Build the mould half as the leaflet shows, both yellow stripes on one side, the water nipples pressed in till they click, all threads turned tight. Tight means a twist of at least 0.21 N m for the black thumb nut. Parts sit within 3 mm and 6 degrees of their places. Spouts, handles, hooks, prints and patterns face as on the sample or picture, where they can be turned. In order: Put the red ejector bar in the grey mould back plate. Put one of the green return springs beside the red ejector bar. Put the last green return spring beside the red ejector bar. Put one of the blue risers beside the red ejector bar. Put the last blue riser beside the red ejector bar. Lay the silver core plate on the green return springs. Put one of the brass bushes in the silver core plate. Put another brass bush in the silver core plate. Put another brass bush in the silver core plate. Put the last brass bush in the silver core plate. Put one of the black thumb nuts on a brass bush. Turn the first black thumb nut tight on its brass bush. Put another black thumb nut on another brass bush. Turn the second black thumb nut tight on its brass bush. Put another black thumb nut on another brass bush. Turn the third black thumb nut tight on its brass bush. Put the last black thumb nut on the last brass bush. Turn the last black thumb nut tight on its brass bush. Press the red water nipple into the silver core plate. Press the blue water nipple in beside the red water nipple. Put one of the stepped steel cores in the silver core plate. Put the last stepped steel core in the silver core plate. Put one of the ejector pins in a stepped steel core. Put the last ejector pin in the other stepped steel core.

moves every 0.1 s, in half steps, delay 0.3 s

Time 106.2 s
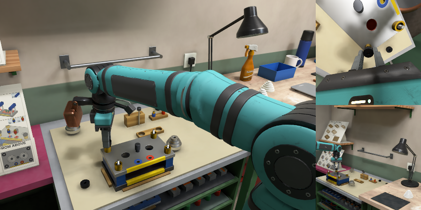C527 R461623415500600500484500401029

R502498501500632500500
R502498501500632500500
R502498501500632500500
R502498501500630500500
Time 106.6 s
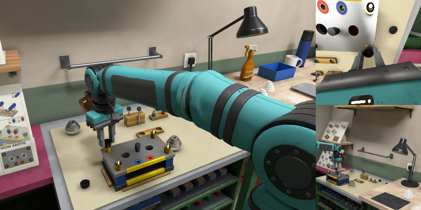C527 R461623415500600500416500445029

R503498499500630500500
R503498499501632498500
R503498499501632498500
R503498499500632500500
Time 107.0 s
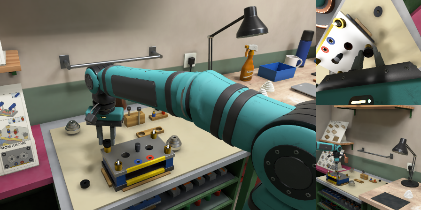C527 R461623415500600500403500524029

R503498499500632500500
R503498499500632500500
R503498499500632500500
R503498499500632500500
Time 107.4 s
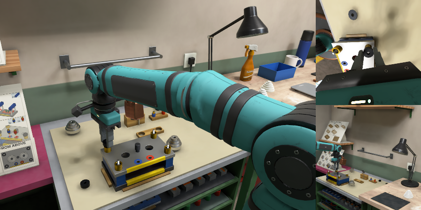C527 R461623415500600500452500588029

R503498499500624500511
R503498499500586500500
hold
hold
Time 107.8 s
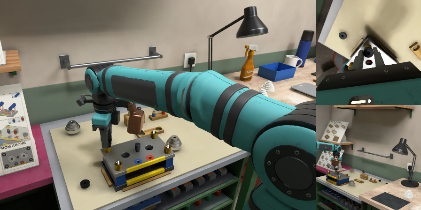C527 R461623415500600500533500595031

R501498498498494499500
R501498498500454500500
R501498498500412500500
R501498498500382500500
